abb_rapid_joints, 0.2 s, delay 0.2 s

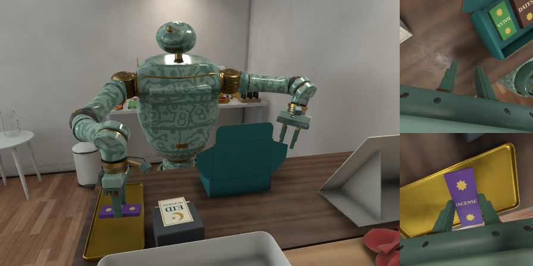R joints 86 29 -64 64 108 -120 -11, 652 -248 69, 3 -1 -100, 99 -13 3, 43. L joints 86 77 -66 112 129 -101 20, 479 354 141, 10 -26 -96, -71 -69 11, 32. Torso joints 207. Base. Camera 1308 -156 518, -92 19 -34, 21 98 0
T_ROB_R: MoveAbsJ [86.3,28.6,-63.5,64.3,107.6,-120.0,-11.2], vmax, fine, tool0;
T_ROB_R: g_MoveTo 43.4;
T_ROB_L: MoveAbsJ [86.3,77.3,-66.2,111.6,129.2,-101.3,20.0], vmax, fine, tool0;
T_ROB_L: g_MoveTo 31.9;
Set_torso [207.0];
Set_base [0.0,0.0,0.0];

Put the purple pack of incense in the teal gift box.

T_ROB_R: MoveAbsJ [91.4,36.5,-74.2,90.8,120.1,-120.8,47.2], vmax, fine, tool0;
T_ROB_R: g_MoveTo 37.6;
Set_base [-0.2,0.1,0.0];
